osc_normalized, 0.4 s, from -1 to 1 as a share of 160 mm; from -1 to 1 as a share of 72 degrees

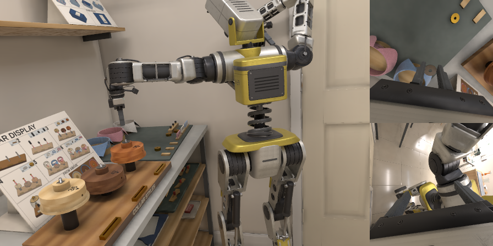R 176 -161 393, -73 -24 -64, -69 19 70, 110. L 234 550 157, 0 0 -100, -100 -6 0, 29. Base. Camera -1099 444 467, 96 -13 -26, -17 -98 -11

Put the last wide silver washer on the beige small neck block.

[0.000, 0.000, 0.000, 0.000, 0.000, 0.000, -1.00, -0.190, 0.027, 0.054, 0.003, 0.003, -0.009, 0.65, 0.000, 0.000, 0.000]
